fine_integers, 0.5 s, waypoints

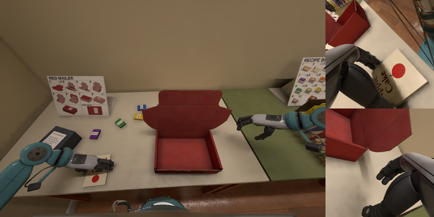R 398 -381 118, 4 5 -100, 64 77 7, 59, tips 15 10 124, 21 84 125, 4 84 125. L 278 289 12, 4 -1 -100, -11 99 -2, 96, tips 15 13 123, 21 -106 124, 4 -106 125. Base. Head 0 48. Camera 138 0 566, 67 0 -74, 0 -100 0
39797,-38149,11795,10597,29288,963,5938,1471,972,12421,2091,8446,12529,429,8374,12472,27817,28939,1229,-1651,30986,-238,9600,1483,1257,12282,2145,-10556,12411,424,-10613,12476,0,0,0,-9,8371

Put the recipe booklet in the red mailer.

39818,-38143,11796,10597,29290,960,5957,1478,940,12422,2095,8426,12529,430,8393,12475,27797,28948,1054,-1666,31011,-87,7342,1534,-539,12416,2138,-8825,12564,437,-9402,12528,-17,-23,0,-26,8385
